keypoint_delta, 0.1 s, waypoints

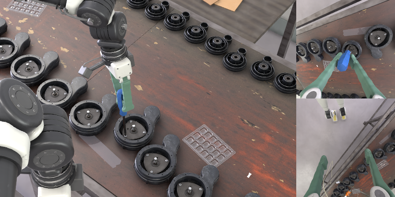R -129 836 416, 0 100 0, -12 0 99, 124. L -32 1060 875, 16 97 -18, -44 24 87, 23. Camera 1241, 2 77 64, 100 -3 0

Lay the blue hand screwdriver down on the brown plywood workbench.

R500500501500500499500500499 L499504505508495477484505515
